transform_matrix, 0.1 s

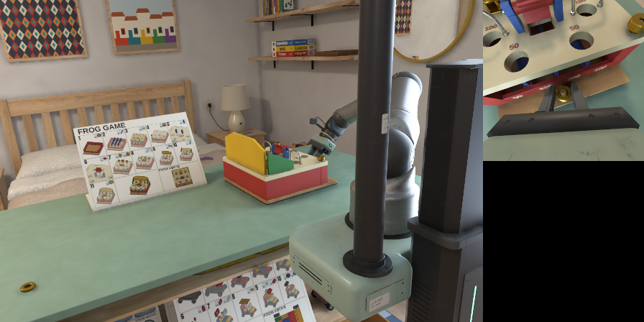R 618 -206 47, 13 67 -73, 98 -21 -1, 31. Base. Camera -521 612 502, 86 -41 -29, -45 -89 -7
matrix: 0.158 0.979 0.132 0.618 0.711 -0.205 0.672 -0.206 0.685 -0.013 -0.728 0.047; gripper: 0.031
base: 0.000 0.000 0.000

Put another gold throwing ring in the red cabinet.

matrix: 0.158 0.979 0.132 0.618 0.712 -0.206 0.672 -0.206 0.685 -0.012 -0.729 0.042; gripper: 0.019
